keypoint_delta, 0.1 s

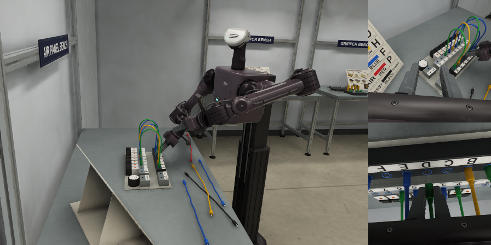R -103 655 1559, -67 73 -14, 19 -1 -98, 12. L 0 396 1194, -69 47 54, 61 0 79, 33. Base. Camera 742, 2 30 95, 100 -5 0

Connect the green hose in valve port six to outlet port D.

R499503501502499488498499512 L500500500 B500500500
